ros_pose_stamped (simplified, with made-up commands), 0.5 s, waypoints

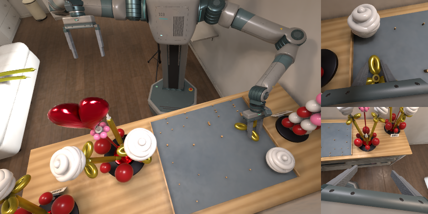R 474 -377 397, 49 9 -87, 18 -98 0, 128. L 639 537 26, 48 22 -85, 41 -91 0, 42. Base. Camera 1026 101 882, -51 -13 -85, -15 99 -6
right_pose: {position: {x: 0.4742, y: -0.3768, z: 0.3967}, orientation: {x: -0.963, y: -0.086, z: -0.255, w: 0.024}}
right_gripper: {position: 0.1279}
left_pose: {position: {x: 0.6393, y: 0.5370, z: 0.0263}, orientation: {x: -0.941, y: -0.200, z: -0.267, w: 0.059}}
left_gripper: {position: 0.0422}
base: {forward: 0.0000, left: 0.0000, turn_left: 0.000}

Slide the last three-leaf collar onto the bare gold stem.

right_pose: {position: {x: 0.4741, y: -0.3768, z: 0.3967}, orientation: {x: -0.963, y: -0.086, z: -0.255, w: 0.025}}
right_gripper: {position: 0.1280}
left_pose: {position: {x: 0.6394, y: 0.5358, z: 0.0702}, orientation: {x: -0.943, y: -0.192, z: -0.267, w: 0.057}}
left_gripper: {position: 0.0386}
